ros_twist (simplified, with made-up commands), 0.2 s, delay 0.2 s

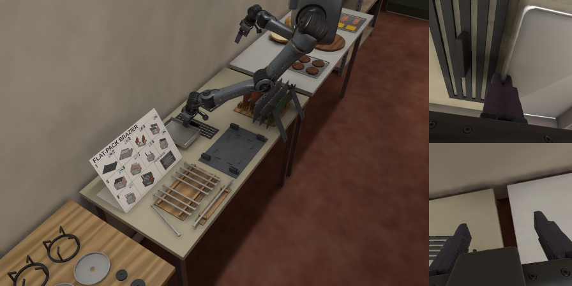R 336 -417 230, 34 -20 -92, -50 -87 0, 94. L 623 214 36, 28 -17 -94, 50 87 -1, 3. Base. Camera 361 1755 1389, 5 -72 -69, -100 -7 0

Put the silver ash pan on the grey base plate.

right_twist: {linear: {x: 0.000, y: 0.000, z: 0.000}, angular: {x: 0.00, y: 0.00, z: 0.00}}
right_gripper: {position: 0.094}
left_twist: {linear: {x: -0.207, y: 0.091, z: 0.069}, angular: {x: -0.01, y: 0.02, z: 0.10}}
left_gripper: {position: 0.000}
cmd_vel: {linear: {x: 0.000, y: 0.000}, angular: {z: 0.00}}
